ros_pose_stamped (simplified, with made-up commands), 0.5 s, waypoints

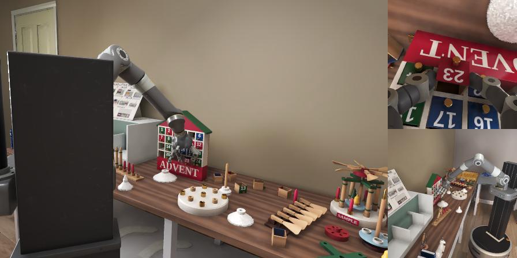R 529 -541 123, 30 -40 -87, 71 70 -7, 37, tips 0 -32 175, 30 103 173, 0 29 178, -30 94 177. Base. Camera -724 -55 517, 91 -37 -16, -37 -93 5
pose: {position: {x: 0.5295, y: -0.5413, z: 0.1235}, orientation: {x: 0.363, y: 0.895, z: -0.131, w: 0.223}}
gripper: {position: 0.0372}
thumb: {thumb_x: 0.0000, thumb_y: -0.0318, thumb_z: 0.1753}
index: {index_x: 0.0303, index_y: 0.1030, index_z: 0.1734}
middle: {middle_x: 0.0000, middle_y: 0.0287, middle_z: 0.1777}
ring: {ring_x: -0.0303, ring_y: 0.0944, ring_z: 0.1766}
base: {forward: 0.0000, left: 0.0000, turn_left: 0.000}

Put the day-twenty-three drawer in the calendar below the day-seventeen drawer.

pose: {position: {x: 0.5295, y: -0.5412, z: 0.1236}, orientation: {x: 0.363, y: 0.895, z: -0.131, w: 0.224}}
gripper: {position: 0.0465}
thumb: {thumb_x: 0.0000, thumb_y: -0.0373, thumb_z: 0.1756}
index: {index_x: 0.0303, index_y: 0.1050, index_z: 0.1727}
middle: {middle_x: 0.0000, middle_y: 0.0345, middle_z: 0.1782}
ring: {ring_x: -0.0303, ring_y: 0.0962, ring_z: 0.1757}
base: {forward: -0.0005, left: 0.0000, turn_left: -0.001}
